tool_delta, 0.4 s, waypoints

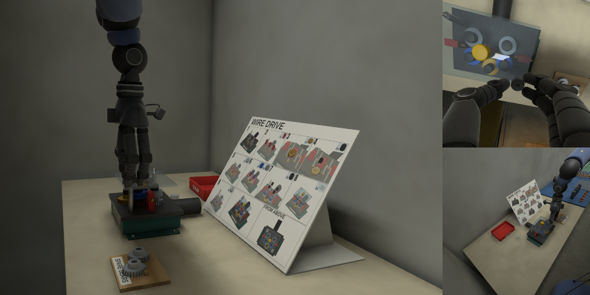R -204 187 826, 0 100 -1, 54 0 -84, 23, tips 0 -24 177, 15 22 178, -15 22 178. Camera 323, 0 14 99, 100 -3 0

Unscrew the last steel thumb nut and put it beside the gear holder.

R502501500501500591501t500500500i500500500m500500500
